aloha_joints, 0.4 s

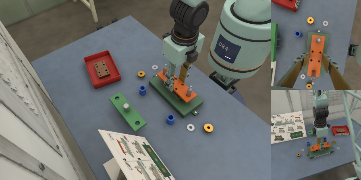R joints -2 35 143 2 1 -89, 500 20 94, 0 0 -100, -100 1 0, 57. Torso joints 220. Base. Camera 929 376 790, -31 -50 -81, -81 59 -6
[-0.042, 0.617, 2.500, 0.035, 0.021, -1.554, 0.32, 0.220, 0.000, 0.000, 0.000]

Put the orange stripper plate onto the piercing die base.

[-0.042, 0.637, 2.498, 0.038, 0.005, -1.557, 0.25, 0.220, 0.000, 0.000, 0.000]
